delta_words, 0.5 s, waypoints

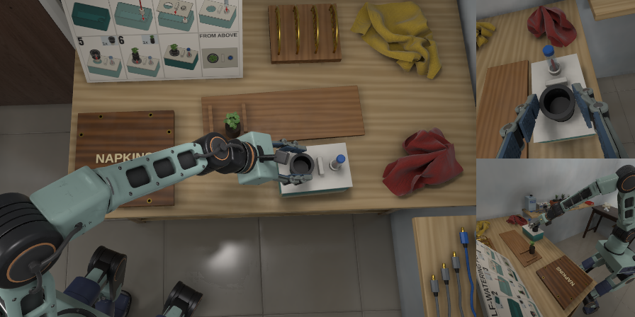R 140 969 235, 70 71 11, 16 -1 -99, 55. Base. Camera 1105, 0 97 25, 100 0 0

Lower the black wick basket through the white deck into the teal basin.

R down 10 close 4 B500500500
